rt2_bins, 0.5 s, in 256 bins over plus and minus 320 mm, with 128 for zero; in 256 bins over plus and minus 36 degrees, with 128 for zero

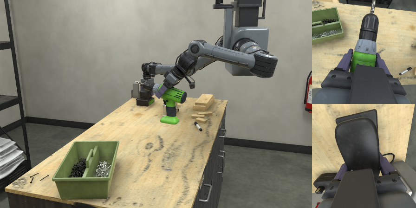R 609 -522 75, 0 1 -100, 94 -33 0, 77. L 485 412 323, 57 -25 -78, -40 -91 -1, 65. Base. Camera 469 1887 712, 3 -96 -29, -100 -3 -1

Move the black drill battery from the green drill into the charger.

0 128 128 124 128 128 128 73 128 128 128 128 128 128 105 128 128 128
